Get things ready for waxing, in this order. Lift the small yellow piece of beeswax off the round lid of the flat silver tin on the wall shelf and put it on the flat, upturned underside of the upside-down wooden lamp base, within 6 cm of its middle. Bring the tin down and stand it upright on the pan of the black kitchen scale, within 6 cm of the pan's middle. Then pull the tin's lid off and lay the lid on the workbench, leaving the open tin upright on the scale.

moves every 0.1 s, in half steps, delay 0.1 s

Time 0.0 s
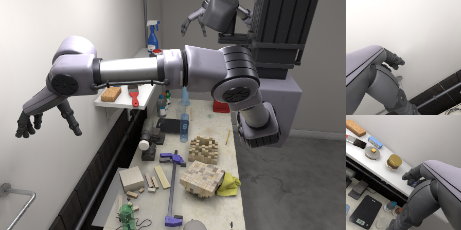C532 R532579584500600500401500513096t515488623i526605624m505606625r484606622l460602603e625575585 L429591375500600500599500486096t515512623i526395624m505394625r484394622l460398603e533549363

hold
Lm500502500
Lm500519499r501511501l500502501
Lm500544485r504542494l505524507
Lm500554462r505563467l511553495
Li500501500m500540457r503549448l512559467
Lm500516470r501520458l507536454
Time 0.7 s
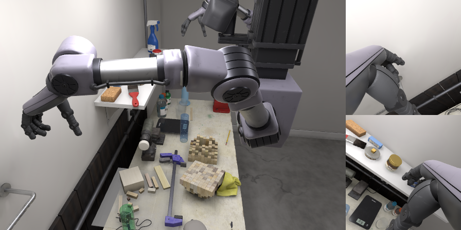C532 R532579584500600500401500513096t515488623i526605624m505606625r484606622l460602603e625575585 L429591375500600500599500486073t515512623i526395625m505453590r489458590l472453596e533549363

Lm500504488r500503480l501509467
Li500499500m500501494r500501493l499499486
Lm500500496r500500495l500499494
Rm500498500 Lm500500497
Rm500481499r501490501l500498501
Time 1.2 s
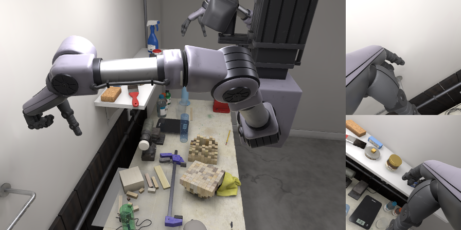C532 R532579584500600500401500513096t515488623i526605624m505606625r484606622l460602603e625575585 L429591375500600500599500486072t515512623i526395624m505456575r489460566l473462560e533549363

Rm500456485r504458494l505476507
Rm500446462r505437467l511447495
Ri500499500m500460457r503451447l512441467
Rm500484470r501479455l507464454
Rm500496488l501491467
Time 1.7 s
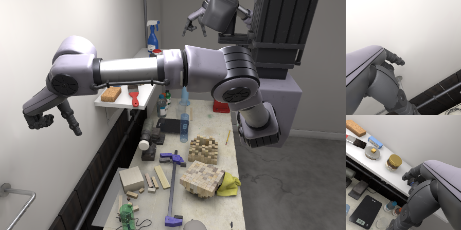C532 R532579584500600500401500513071t515488623i526604625m505544581r489540573l473537576e625575585 L429591375500600500599500486072t515512623i526395625m505457575r489460566l473462560e533549363

Ri500501500m500499494r500500493l499501486
Rm500500495l500501494
Rm500500497 B498497500
B493488499
B486476499
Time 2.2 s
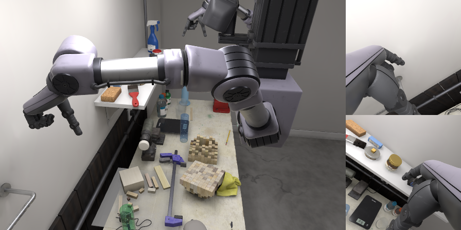C532 R533579586500600500401500514072t515488623i526605625m505544575r489540566l473538560e627575586 L430591376500600500599500486072t515512623i526395625m505457575r489460566l473462560e534549365

B479464498
B473455497
B470450497
B469448497
B469448497
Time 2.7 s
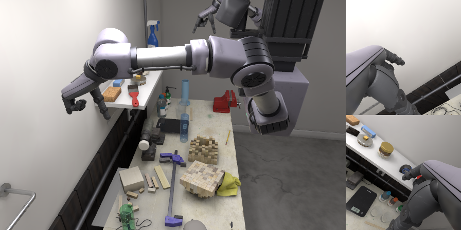C532 R552579608500600500401500515072t515488623i526605625m505544575r489540566l473538560e645575608 L447591400500600500599500485072t515512623i526395625m505457575r489460566l473462560e550549387

B470451497
B474456498
B479465498
B485476499
B493488499
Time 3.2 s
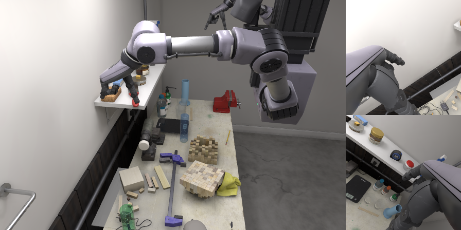C532 R569579628500600500401500515072t515488623i526605625m505544575r489540566l473538560e662575627 L462592421500600500599500485072t515512623i526395625m505457575r489460566l473462560e566549407

hold
hold
hold
hold
hold
R482512505496494504500 L517506481504504502500t500498501i500502501
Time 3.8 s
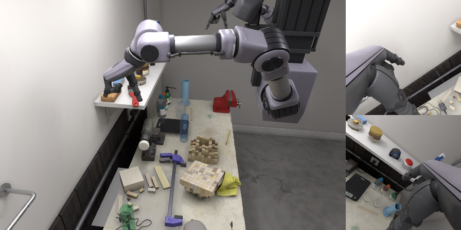C532 R569579628500600500401500515072t515488623i526605625m505544575r489540566l473538560e662575627 L462591421500600500599500484072t515512623i526395625m505457575r489460566l473462560e566549407

R461524509491488509500 L537512462508508507500t500495501i499505501
R441534510489484513500 L555522454511516513500t500492501i499508501
R427538507489482515500 L567530457513522517500t500490501i499510500
R420538502489482515500 L566534472515526519500t500489501i499510500
R416534498489482517500e385606542 L559534490515528521500i499510500
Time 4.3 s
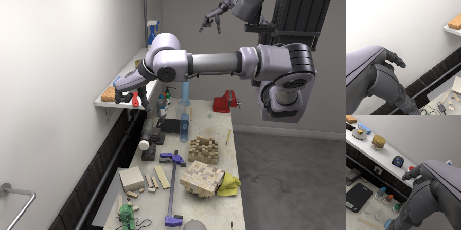C532 R555586630490599490400491503072t515488623i526605625m505544575r489540566l473538560e644596642 L475596412490599509595512472057t515503624i525406626m505457575r489460566l473462560e583561384

R414528492491484517500e357622532 L550532507513528521500i499510500
R411522482491486517500 L541524517511528521500t500498498i499510500
R413520480493488516500 L534520524508528523500t500494499i500504500
R413518478495488516500 L530520532508528523500t500491500i500505500
R410512474495490516500 L523518538506528524500t500495500i500501500
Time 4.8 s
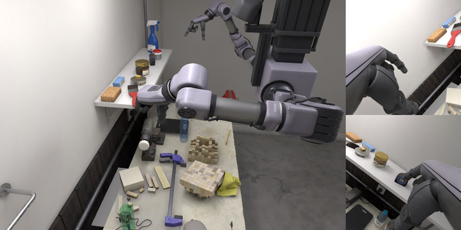C532 R531593626478595479404475491072t515488623i526605625m505544575r489540566l473538560e609622644 L486603416474594524580535451040t515493624i524419626m505457575r489460566l473462560e590590368

R412508472497494514500 L519516541504526524500t500489500i499514498m500500498r500500499l500500499
R412508470499496512500 L513514545504526524500t500502500i500502500m500500499r500500501
R416506470499498510500 L509514547504526524500t500501500r500500501
R424506471502498506500 L503514546502524522500t500501500i500496501m500500501r500500501e436638524
R438504476504500504500 L495512544501520518500t500497500i500498500l500500501
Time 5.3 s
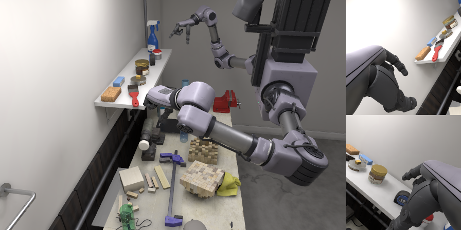C532 R508595618468592475407465487072t515488623i526605625m505544575r489540566l473538560e578634629 L489607428460585535556553436033t515488625i523424626m505457574r489460567l473462559e582621367

R441502478504502504500 L489512547501520516500r500500499
R434504473502504502500 L482520559499522516500
R422506467502506496500 L473524578495526516500
R415506458503506492500 L461516594493526516500
R417508450503508490500 L457506599493522514500
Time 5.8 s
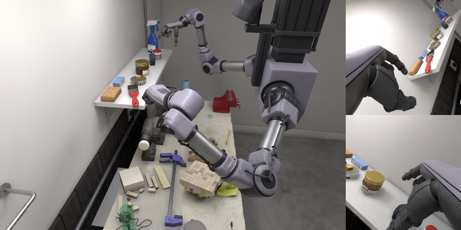C532 R490596610468592478407465489072t515488623i526605625m505544575r489540566l473538560e556633609 L484611445455579542533558426031t515485625i523423626m505457574r489460566l473462560e557646387

R422514444503508486500 L459500603493518514500
R426514439505508482500 L461492604493516512500
R433516431509506479500 L463486602491514509500
R439516426514506477500 L465480602491514509500
R449518426518506475500 L467478602491512507500
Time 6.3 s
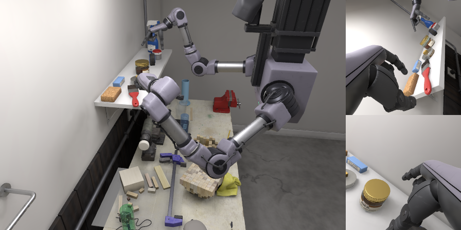C532 R471600594482597484402481493072t515488623i526605625m505544575r489540566l473538560e541623581 L473610472454577544515555418031t515485625i523423626m505457574r489460566l473462560e535650419

R461516429520504477500 L469478602491510507500
R474510442517502481500 L471480600489508507500
R483508455515502485500 L473480604487506507500
R492504477511502493500 L473482602486504505500
L475484607486504505500
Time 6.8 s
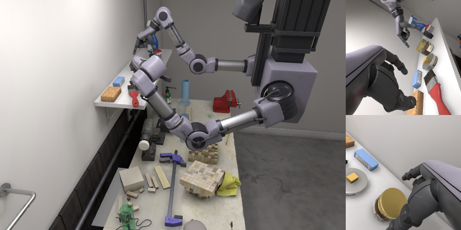C532 R463603579500600499400500494072t515488623i526605625m505544575r489540566l473538560e538614565 L464604500453579539504546412031t515485625i523423626m505457574r489460566l473462560e525640448

L479490607483504507500
L483494607481504507500
L490500610478506506500
L499504608477506508500
L509510607475508510500
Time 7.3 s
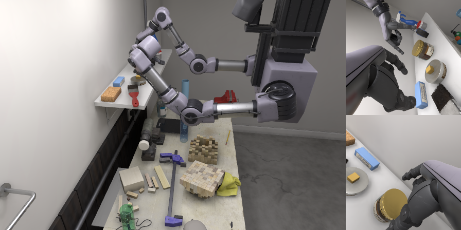C532 R463604579500600500400500495072t515488623i526605625m505544575r489540566l473538560e538614565 L460603529451583527497529404031t515485625i523423626m505457574r489460566l473462560e525628472

L513518599475508510500
L511526575481506507500
L507532551488504505500
L502522522
L501510508
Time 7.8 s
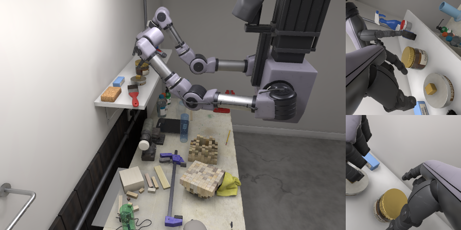C532 R463604579500600500400500495072t515488623i526605625m505544575r489540566l473538560e538614565 L462608549446583515490512401031t515485625i523423626m505457574r489460566l473462560e529624485

hold
hold
L498500498
hold
L496508500t500497500i500503500
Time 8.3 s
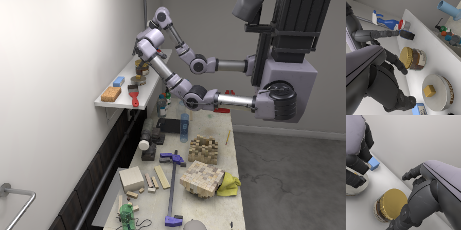C532 R463604579500600500400500495072t515488623i526605625m505544575r489540566l473538560e538614565 L462609549446583515490512401031t515485625i523423626m505457574r489460566l473462560e529625484

L490528501t500496499i500504499l500500499
L484546501500498500500t501480496i499519496m500500498r500500498l500500498
L484552501t500498500i500501500m500500499r500500501l500501500
L486546501500498500500t500492499i499507499r500499500l500501500
L490540503t499508502i501492502m500500501r500500501l500500501
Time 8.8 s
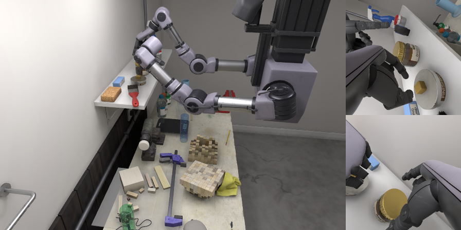C532 R463604579500600500400500495072t515488623i526605625m505544575r489540566l473538560e538614565 L459619550446583515491512401016t515475624i522432624m505457573r489460566l473463559e530631484

L494532502
L496524502
L496518502t500502500
hold
L500502500
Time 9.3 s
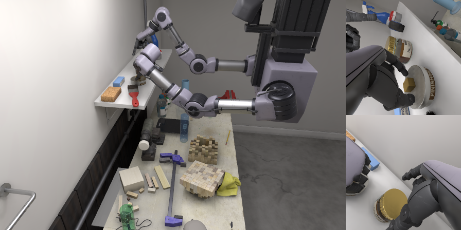C532 R463604579500600500400500495072t515488623i526605625m505544575r489540566l473538560e538614565 L457625550446583514492512401024t514481624i523427626m505457574r489460566l473462560e531634484

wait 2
Lt501496500i500503500
Lt501494500i500505500
Li500505500
Lt501495500i500505500
Lt501495500i500505500
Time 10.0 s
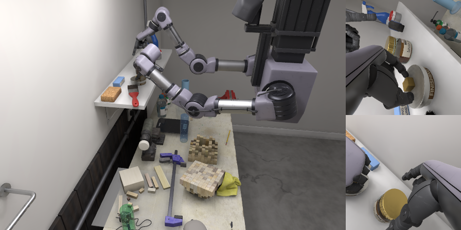C532 R463604579500600500400500495072t515488623i526605625m505544575r489540566l473538560e538614565 L457625550446583514492512401016t515476625i522433626m505457574r489460566l473462560e531634484

Lt500495500i499505500
Lt500495500i499505500
Lt500495500i499505500
Lt500495500i499506500
Lt501497499i500503499
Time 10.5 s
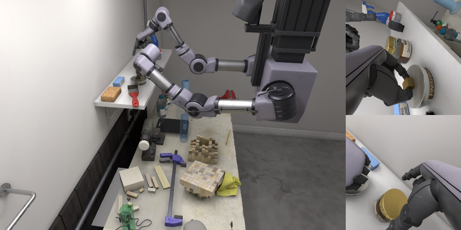C532 R463604579500600500400500495072t515488623i526605625m505544575r489540566l473538560e538614565 L457625550446583515491512401008t514470625i522439626m505457574r489460566l473462560e531634484

Lt501492498i499508497m500500498r500500498l500500498
Lt502486496i499513495m500500497r500500497
L500492500t502485495i499514494m500500497r500500497l500500497
L500478500t503484495i499515494m500500497r500500497
L502462498t503487497i499513496m500500497r500500497l500500498
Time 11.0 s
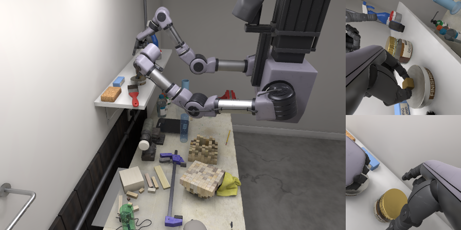C532 R463604579500600500400500495072t515488623i526605625m505544575r489540566l473538560e538614565 L458623550446583515492512401005t513469624i522440625m505456570r489460562l473462557e530633484

L504454496t503492498i499508498m500500497r500500497l500500498
R497502492500496500500 L497456482500496500500t503493498i499507498m500500497r500500497l500500498
R492504477500490500500 L483466457500492500500m500500497r500499498l500500498
R485508459500484500500 L471476432498488500500l500499498
R480516444500476498500 L462482413498484500500m500499498r500498499
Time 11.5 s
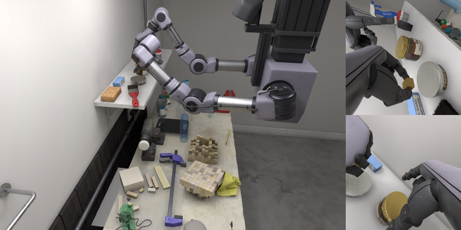C532 R462605574500600500401500488072t515488623i526605625m505544575r489540566l473538560e538614563 L455614541445583511497511401006t514469624i522440626m505456566r488459558l473462554e527627479

R478524434500470498500 L459486403498482500500
R481528427502468500500 L459488397498480500500
R485530429500470500500 L461492397498480500500
R487530433498472500500 L463496395500480500500
R490532445498476502500 L463502395500480500500
